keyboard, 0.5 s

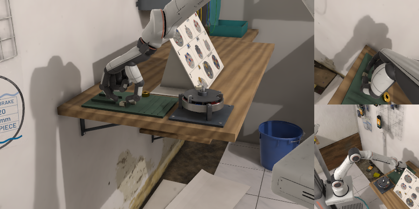R -119 450 1154, 0 100 -3, -94 1 35, 12, tips 25 43 154, 25 91 157, 9 61 103, -14 56 90, -30 55 81. Base. Camera 473, 0 37 93, 100 1 0

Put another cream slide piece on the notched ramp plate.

> d7 r35 w2 e12 z2 thumb 0 -1 0 middle 1 0 3 ring 0 1 2 little 0 1 3
